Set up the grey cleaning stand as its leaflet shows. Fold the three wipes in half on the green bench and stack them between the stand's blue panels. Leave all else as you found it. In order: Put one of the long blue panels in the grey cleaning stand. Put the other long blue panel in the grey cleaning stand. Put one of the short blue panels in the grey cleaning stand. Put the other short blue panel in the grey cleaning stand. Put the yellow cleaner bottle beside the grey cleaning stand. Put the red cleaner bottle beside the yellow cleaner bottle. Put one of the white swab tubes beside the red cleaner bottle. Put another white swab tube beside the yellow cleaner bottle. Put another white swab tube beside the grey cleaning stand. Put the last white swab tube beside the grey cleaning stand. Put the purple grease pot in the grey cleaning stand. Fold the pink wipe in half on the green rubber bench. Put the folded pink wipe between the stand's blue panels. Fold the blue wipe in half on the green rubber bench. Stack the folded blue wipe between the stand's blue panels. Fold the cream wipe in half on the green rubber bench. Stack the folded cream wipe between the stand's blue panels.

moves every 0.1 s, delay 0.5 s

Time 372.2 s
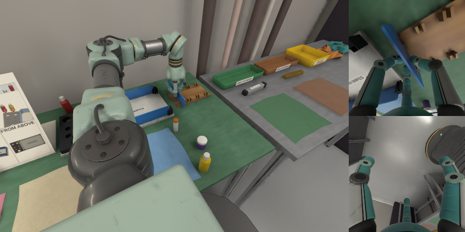C545 R617570139500600500453500588142t500418647i571541647m429541647e614526206 L503621411500600500587500549010t500514647i511494647m489494647e449555365 E562545

Lt500470481i469518472m530518471
Lt500469479i467520468m532520467
hold
Li468519469m531520468
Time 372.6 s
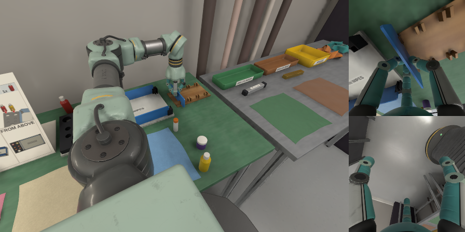C545 R617570139500600500453500588142t500418647i571541647m429541647e614526206 L503621411500600500587500548005t500514647i508495647m493495648e449555365 E562545

hold
hold
hold
hold
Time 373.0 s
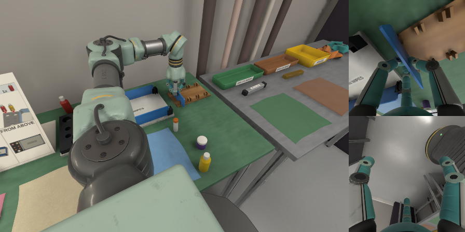C545 R617570138500600500453500588142t500418647i571541647m429541647e614526206 L503621411500600500587500548000t500510646i505496645m495496646e449555365 E562545

L499491498
L499483498
L499474498
L499469498
L500470498
L499473498
L491479494
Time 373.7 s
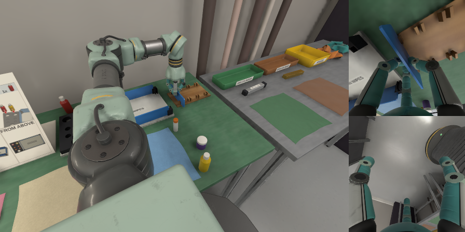C545 R617570138500600500453500588142t500418647i571541647m429541647e614526206 L503620411500600500587500548000t500510646i505496645m495496646e449555365 E562545

L481483488
L473488483
L469492481
L469498482e474507487
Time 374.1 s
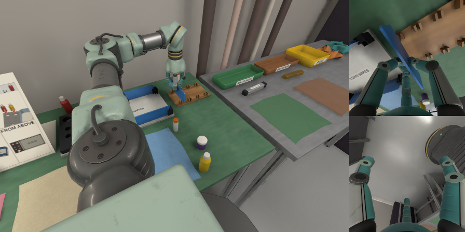C545 R617570138500600500453500589142t500418647i571541647m429541647e614526206 L503610411500600500587500549000t500510646i505496645m495495646e449553365 E562545

Re500502501 L473502484e478508488
L479505488499500501500e484508490
L485504491
L491503494
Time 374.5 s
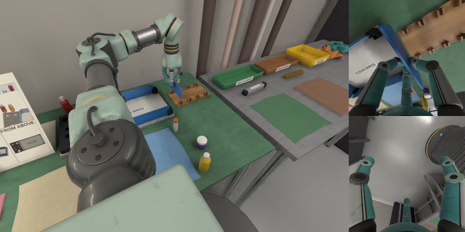C545 R617570138500600500453500588142t500418647i571541647m429541647e614526206 L495605406500600500587500549000t500510646i505496645m495495646e440554362 E562545

hold
hold
hold
hold
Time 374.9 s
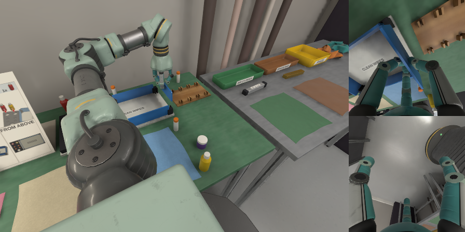C545 R617570139500600500453500588142t500418647i571541647m429541647e614526206 L487606402500600500587500549000t500510646i505496645m495495646e433556358 E562545

L500500499
L500503500
L499507500501501500500
L499509500
L499509500501500499500
L500508500501500499500
